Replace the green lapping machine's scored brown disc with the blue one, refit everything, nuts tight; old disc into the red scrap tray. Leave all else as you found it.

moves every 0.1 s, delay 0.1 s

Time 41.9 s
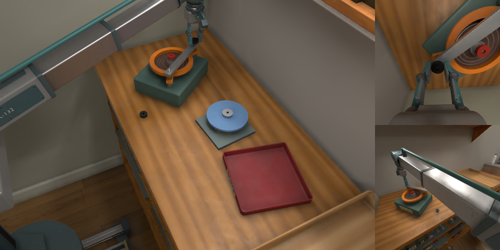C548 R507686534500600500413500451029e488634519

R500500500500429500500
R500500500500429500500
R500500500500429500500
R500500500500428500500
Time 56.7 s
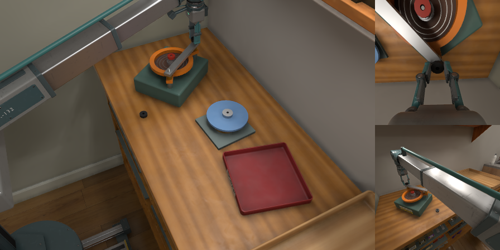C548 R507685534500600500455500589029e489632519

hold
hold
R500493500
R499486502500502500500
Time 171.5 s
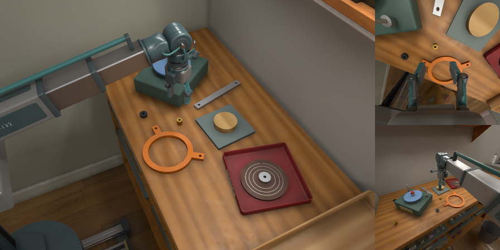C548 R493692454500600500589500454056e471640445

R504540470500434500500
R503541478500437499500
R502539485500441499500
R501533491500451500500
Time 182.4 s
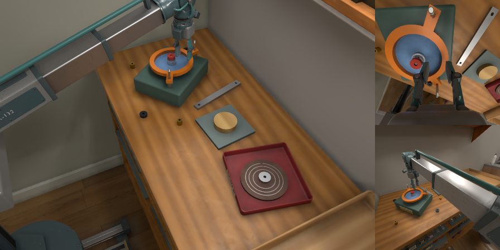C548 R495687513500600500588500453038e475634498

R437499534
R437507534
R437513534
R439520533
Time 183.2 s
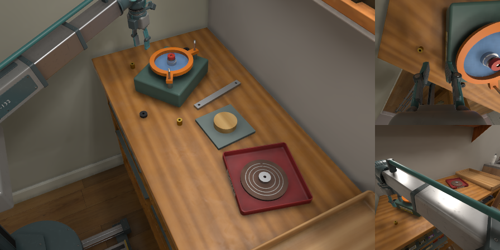C548 R452694536500600499588499452038e436641517

R471549515
R483542509
R492532505
R497520502
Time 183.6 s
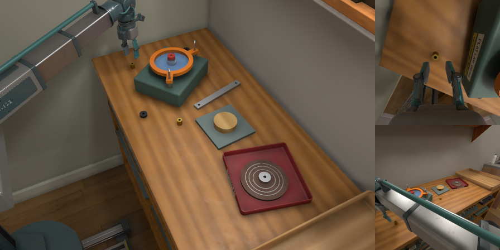C548 R440711543500600499588499453038e426656523

R499512500
R500506500
R500502500
hold
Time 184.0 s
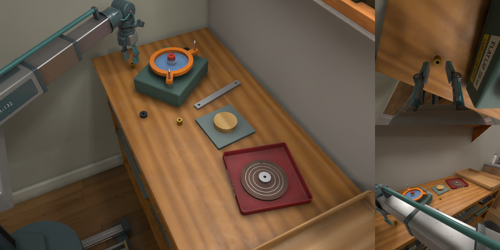C548 R439716543500600500588500452038e425661523

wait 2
R500512500
R500523500
R500524500
R500515500500500500462
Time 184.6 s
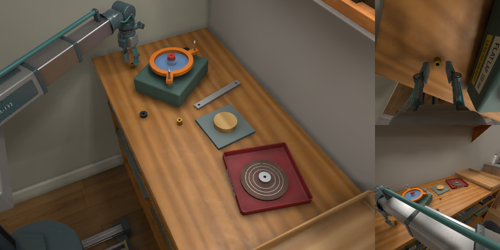C548 R439721543500600500588500453038e425666523

R500506500
hold
hold
hold
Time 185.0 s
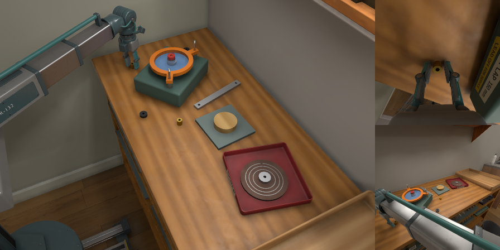C548 R439724543500600500588500452026e425667523

hold
hold
hold
R500495500
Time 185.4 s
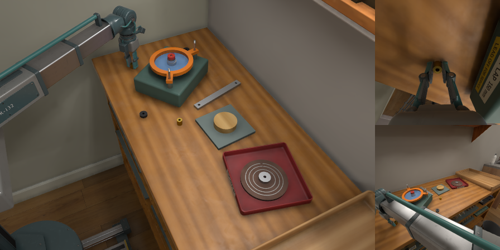C548 R439724543500600500588500452019e425667523

R501487500
R506471499
R513457498
R526448497
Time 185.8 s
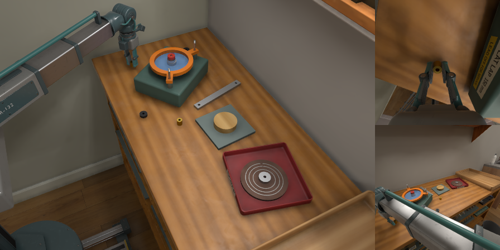C548 R440720543500600500588500453019e426664523

R538446495
R549450494
R554454493
R558459493
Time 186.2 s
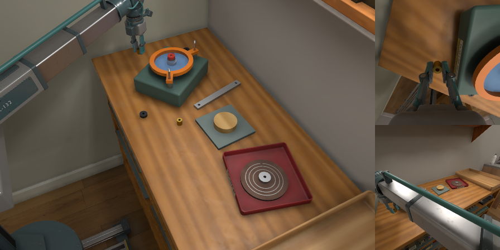C548 R451701542500600500588500452019e436647522

R561463493
R563467492
R565470492
R566473491
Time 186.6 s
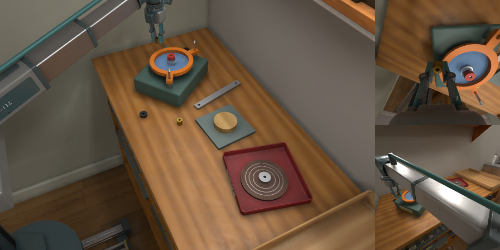C548 R473687539500600500588500453019e456635521

R566477492
R563483492
R556489493
R541499495
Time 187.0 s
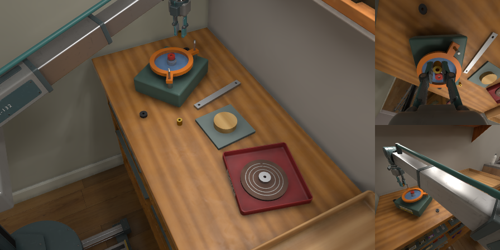C548 R499678535500600500588500452019e483626519

R524507497
R511511498
R504509499
hold
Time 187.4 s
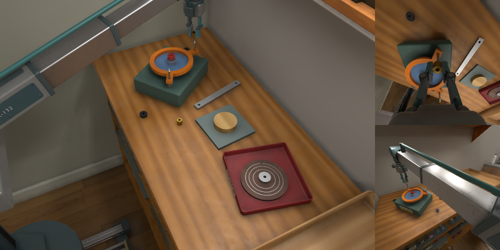C548 R507680534500600500588500452019e488628519

hold
hold
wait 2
R499501501
R499502501
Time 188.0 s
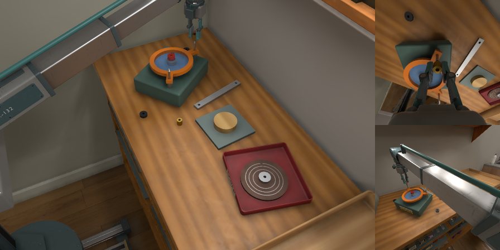C548 R507681534500600500588500452019e489629519

R500504501
R500504500
R500505500
R500505500
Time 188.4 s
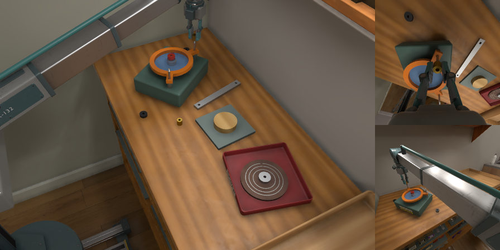C548 R507682534500600500588500452019e489630519

R500505500
R500504500
R500505500
R500505500
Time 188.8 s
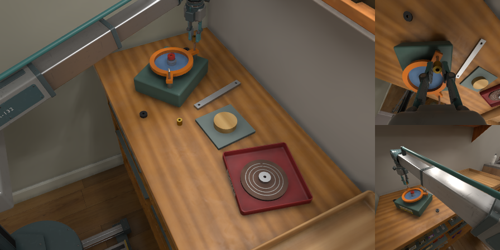C548 R507684534500600500588500452019e488632519

R501506500
R501506500
hold
R499501499
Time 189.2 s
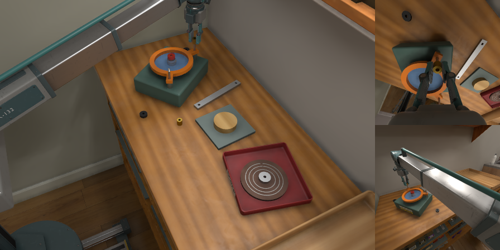C548 R508686534500600500588500452019e489634519

hold
R498499500
R499500501
R500503501
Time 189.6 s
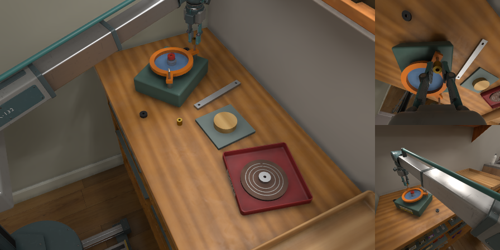C548 R507687534500600500588500452019e488634519

R500505500
R500507500
R500507500
R500507500
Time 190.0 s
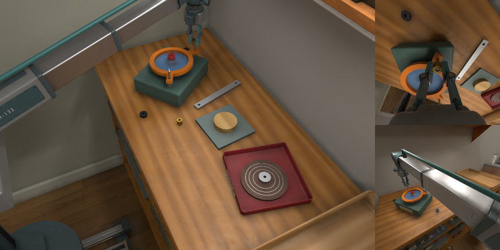C548 R507688534500600500588500452019e488635519

R500506500
R500506500
R500507500
R500507500
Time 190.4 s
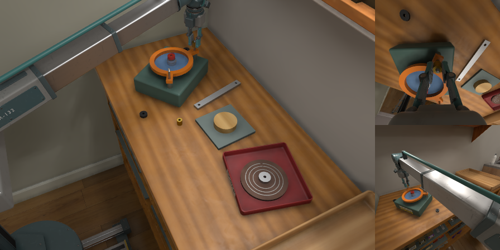C548 R507691535500600500588500453019e488637519

R500507500
R500506500
R500506500
R500506500
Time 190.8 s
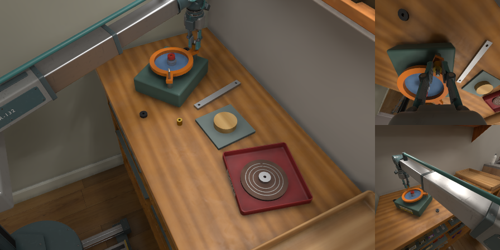C548 R507693535500600500588500452019e488640519

R500505500
hold
hold
hold
